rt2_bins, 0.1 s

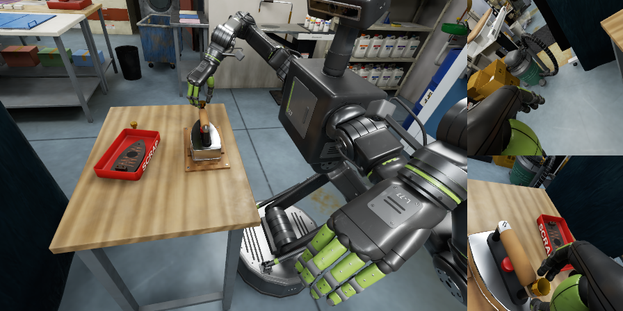R 394 -153 1013, -1 -1 -100, 84 55 -1, 32, tips 15 23 124, 24 70 126, 6 71 125, -10 41 66, -21 39 59. L 269 479 1099, 1 0 -100, -97 -26 -1, 96, tips 15 12 123, 21 -106 124, 4 -106 125, -13 -107 122, -28 -104 102. Base. Camera 462 596 1406, -20 -73 -65, -98 20 6

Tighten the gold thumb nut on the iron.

0 128 127 128 128 128 145 169 128 128 128 128 128 128 128 128 128 128 128 128 128 128 128 128 128 128 128 128 128 0 128 128 128 128 128 128 128 128 128 128 128 128 128 128 128 128 128 128
